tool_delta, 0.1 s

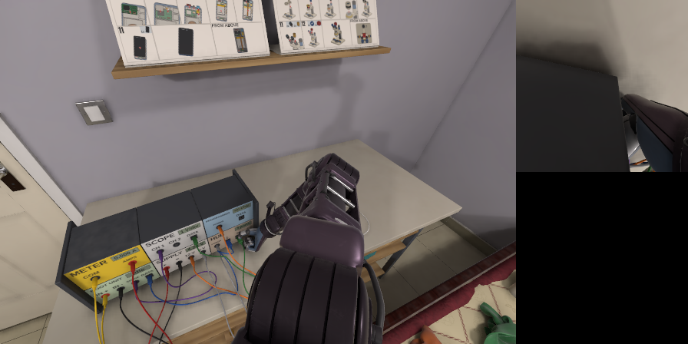R -74 660 430, -99 16 2, 15 98 -15, 0, tips 11 30 90, 15 47 92, 6 38 53, -8 36 47, -19 35 43. Base. Head -66 39. Camera 1503, 0 63 78, 100 0 0

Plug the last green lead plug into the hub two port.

R505496504500500500499t506516491i505481486m500500500r500500500l500500500 B500500500
